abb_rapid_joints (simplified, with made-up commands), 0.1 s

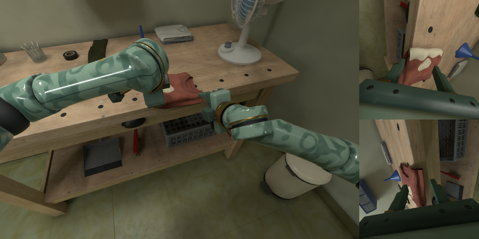R joints 60 38 -65 126 36 -83 -9, 552 -79 917, 80 31 -51, -47 -20 -86, 53. L joints 87 24 -74 112 87 -126 46, 560 76 958, 60 5 -80, 77 24 59, 67. Torso joints 249. Base. Head 0 50. Camera 181 0 1279, 64 0 -77, 0 -100 0
T_ROB_R: MoveAbsJ [59.7,37.9,-65.2,126.0,36.3,-83.4,-9.2], v10, fine, tool0;
T_ROB_R: g_MoveTo 52.9;
T_ROB_L: MoveAbsJ [86.6,23.8,-73.8,111.8,87.2,-126.0,45.7], v10, fine, tool0;
T_ROB_L: g_MoveTo 66.6;
Set_torso [249.5];
Set_base [0.0,0.0,0.0];
Set_head [0.0,50.0];

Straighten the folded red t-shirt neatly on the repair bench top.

T_ROB_R: MoveAbsJ [59.6,37.5,-65.4,125.2,36.0,-82.9,-9.4], v40, fine, tool0;
T_ROB_R: g_MoveTo 57.9;
T_ROB_L: MoveAbsJ [85.8,20.9,-80.4,115.1,80.3,-131.5,54.2], v300, fine, tool0;
Set_base [-0.1,0.0,0.0];
